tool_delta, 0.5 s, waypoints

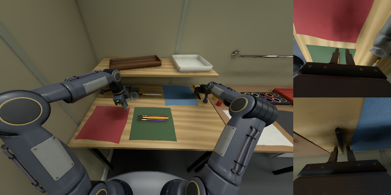R 439 532 661, 5 70 71, -100 0 7, 27. L -133 462 423, 17 99 0, 2 0 100, 21. Base. Head 0 42. Camera 549, 0 67 74, 100 0 0

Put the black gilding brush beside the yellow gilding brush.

R501500500499501499494 L500500500 E500505
